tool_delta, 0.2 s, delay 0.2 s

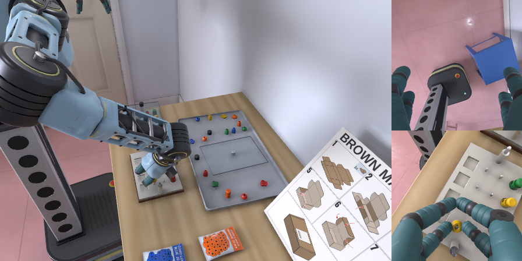R -123 604 520, -37 87 34, 68 0 74, 0, tips 19 -7 130, 19 6 130, -19 14 132, -19 -14 132. L -464 413 1331, 0 100 0, 100 0 7, 112, tips 19 66 131, 19 -66 131, -19 -66 131, -19 66 131. Base. Camera 660, 1 65 76, 100 -1 0

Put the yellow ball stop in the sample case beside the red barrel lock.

R498500504t500502499i500497499m500494498r500507498 L500500500 B500500500
